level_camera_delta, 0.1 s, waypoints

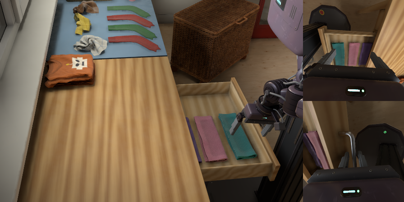R 509 1037 1088, -49 87 -6, 86 50 12, 27. L 356 825 816, -19 97 12, -97 -18 -13, 110. Base. Camera 1717, 2 65 76, 100 -3 0

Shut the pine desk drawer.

R500499499499499499476 L500500500499500499500 B500500500
